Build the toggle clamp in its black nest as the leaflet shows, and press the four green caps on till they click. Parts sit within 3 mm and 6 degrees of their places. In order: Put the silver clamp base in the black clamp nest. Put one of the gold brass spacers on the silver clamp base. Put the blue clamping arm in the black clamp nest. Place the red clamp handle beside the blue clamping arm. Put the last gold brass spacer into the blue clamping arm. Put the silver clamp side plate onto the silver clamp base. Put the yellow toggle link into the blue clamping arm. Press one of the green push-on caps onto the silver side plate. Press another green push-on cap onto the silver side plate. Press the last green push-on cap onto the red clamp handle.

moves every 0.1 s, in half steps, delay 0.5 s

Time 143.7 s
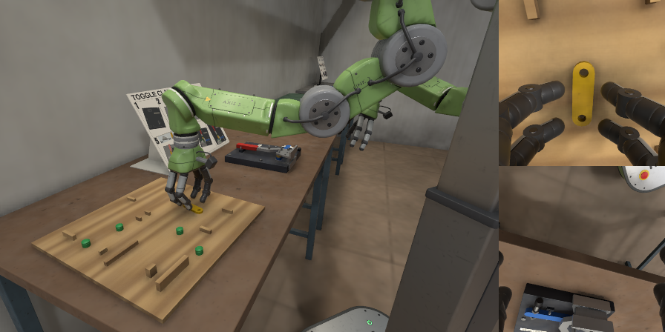C523 R590569483465594502498501400126t518426647i518574647m482574647r482426647e648526415 L460587404501600500440500420029t519523647i518478647m482477647r482523647e536526389

Lt500529496i500467496m500467496r500533496
Lt500517496
Lt500508497
Lt500505499
Lt500502499i500499499
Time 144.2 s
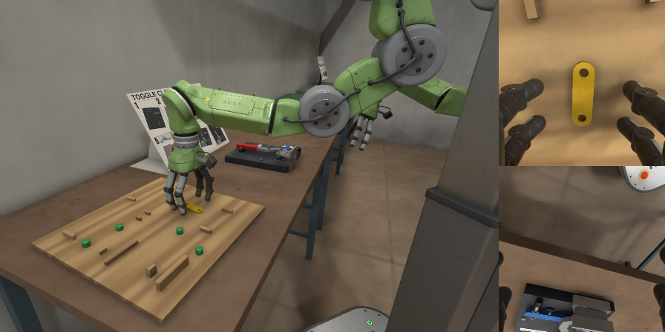C523 R590569483465594502498501400126t518426647i518574647m482574647r482426647e648526415 L460587404500600500440500420081t519550652i518452651m482451651r482549651e536526389

Lt500496500i500501499m500501499r500499499
Lt500488500i500507499m500507499r500493499
Lt500487501i500511500m500512500r500488500
Lt500489500i500512500m500511500r500489500
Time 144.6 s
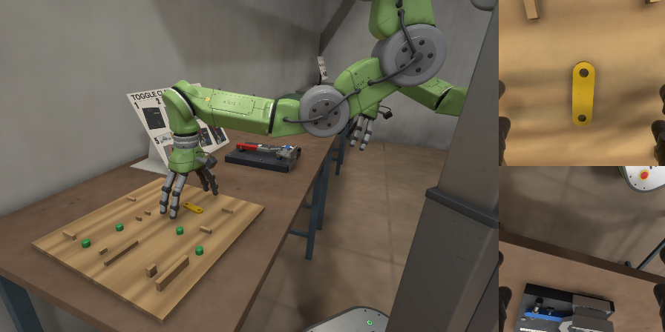C523 R590569483465594502498501400126t518426647i518574647m482574647r482426647e648526415 L460587404501600500440500420126t519574647i518427647m482426647r482574647e536526389

Lt500493500i500512500m500511500r500489500
Lt500495500i500511500m500511500r500489500
Lt500496500i500511500m500511500r500489500
Lt500495500i500512500m500511500r500489500
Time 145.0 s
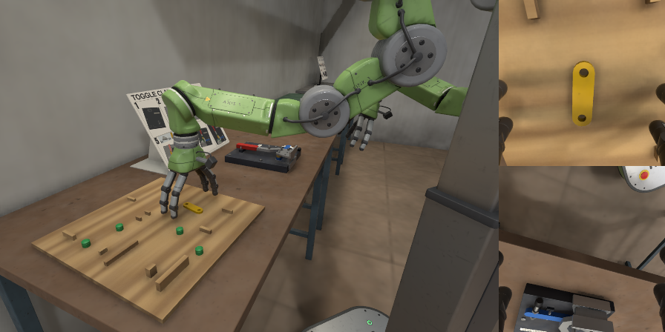C523 R590569483465594502498501400126t518426647i518574647m482574647r482426647e648526415 L460587404501600500440500420120t519567647i518431647m482431647r482569647e536526389

Lt500493500i500512496m500511497r500489497
Lt500492499i500512491m500511492r500489492
Lt500491500i500512485m500512487r500488487
Lt500491497i500511488m500512487r500488487
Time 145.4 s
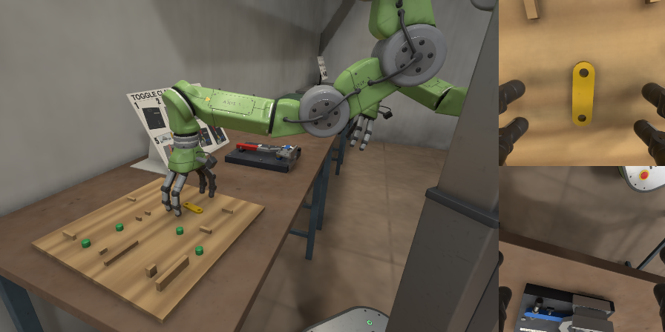C523 R590569483465594502498501400126t518426647i518574647m482574647r482426647e648526415 L460587404501600500440500420093t519557647i518447647m482447647r482553647e536526389

Lt500491493i500510492m500511491r500489491
Lt500491490i500509498m500511496r500489496
Lt500489487i500503499
Lt500489491i500504500
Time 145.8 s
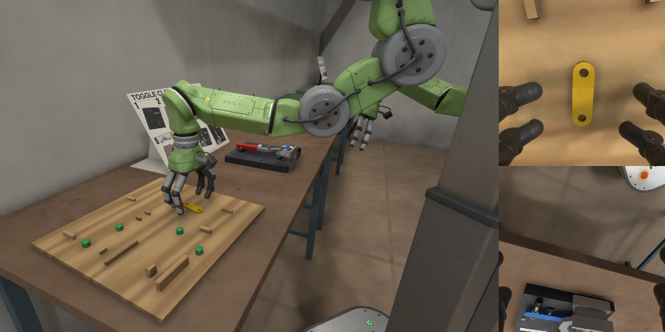C523 R590569483465594502498501400126t518426647i518574647m482574647r482426647e648526415 L460587404501600500440500420071t519549647i518462641m482460642r482540642e536526389

Lt500491495
Lt500494498
Lt500495499
hold
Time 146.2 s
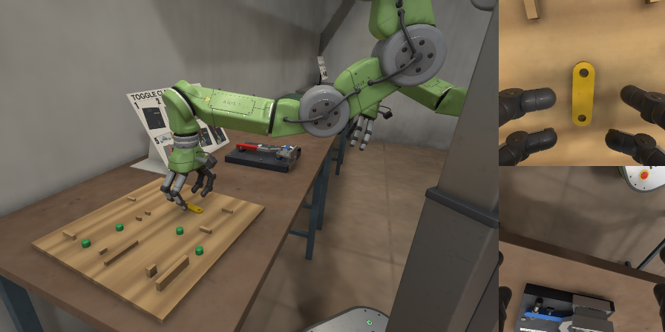C523 R590569483465594502498501400126t518426647i518574647m482574647r482426647e648526415 L460587404501600500440500420046t519536638i518474631m482474631r482526631e536526389

hold
hold
hold
hold
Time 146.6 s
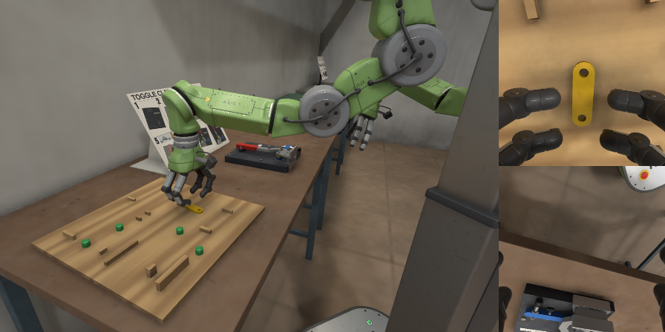C523 R590569483465594502498501400126t518426647i518574647m482574647r482426647e648526415 L460587404501600500440500420033t519525631i518477631m482477631r482523631e536526389

hold
L502502498
L502504498
L502506498
L502508498
L502510498
L500512498
L500512498
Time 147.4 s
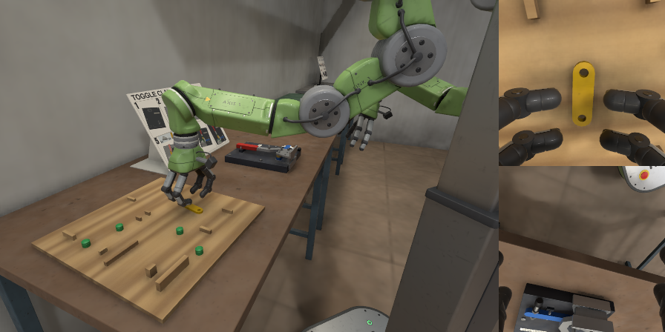C523 R590569483465594502498501400126t518426647i518574647m482574647r482426647e648526415 L460588404501600500440501420030t519523630i518477631m482477631r482523631e536526389

L502510498
L502510500
L502510500
L502508500
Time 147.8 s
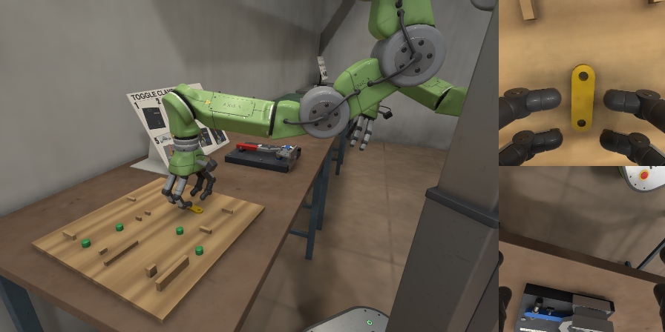C523 R590569483465594502498501400126t518426647i518574647m482574647r482426647e648526415 L460590403501600500440501420030t519523630i518477631m482477631r482523631e536526389

L502506500
L502504500
L502504500
L502504498
